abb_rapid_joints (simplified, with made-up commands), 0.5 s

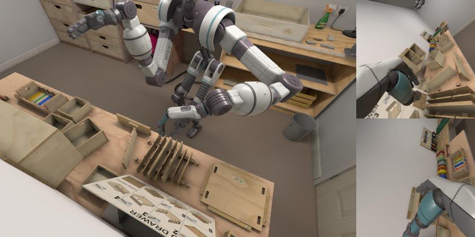R joints 70 -21 -4 132 -11 -91 96, 732 -37 538, 72 69 8, 67 -67 -32, 119, tips 21 -14 152, 30 130 154, 6 130 155. L joints 35 76 1 112 93 -40 -32, 707 435 241, 48 -9 -87, -63 66 -41, 18, tips 21 -39 153, 30 -77 155, 6 -77 154. Torso joints 418. Base. Camera 982 757 849, -46 -44 -77, -71 70 3
T_ROB_R: MoveAbsJ [70.5,-21.4,-4.5,131.6,-10.8,-91.5,95.6], v10, fine, tool0;
T_ROB_R: g_MoveTo 119.0;
T_ROB_R: Set_thumb [21.3,-13.6,151.9];
T_ROB_R: Set_index [29.9,129.6,153.6];
T_ROB_R: Set_middle [5.8,130.3,154.5];
T_ROB_L: MoveAbsJ [35.4,75.5,0.8,112.1,93.2,-40.2,-32.3], v10, fine, tool0;
T_ROB_L: g_MoveTo 18.1;
T_ROB_L: Set_thumb [21.5,-38.7,153.0];
T_ROB_L: Set_index [29.7,-77.3,154.8];
T_ROB_L: Set_middle [5.6,-77.2,154.3];
Set_torso [418.3];
Set_base [0.0,0.0,0.0];

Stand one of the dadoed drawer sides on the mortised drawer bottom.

T_ROB_R: MoveAbsJ [70.5,-21.4,-4.4,131.6,-10.7,-91.5,95.6], v10, fine, tool0;
T_ROB_R: Set_thumb [21.3,-13.5,151.9];
T_ROB_L: MoveAbsJ [44.2,73.8,-8.2,107.4,92.0,-49.3,-54.6], v150, fine, tool0;
T_ROB_L: g_MoveTo 18.5;
T_ROB_L: Set_thumb [21.8,-38.9,153.0];
T_ROB_L: Set_index [29.7,-77.5,154.8];
T_ROB_L: Set_middle [6.0,-76.9,154.9];
Set_base [0.1,0.1,0.0];
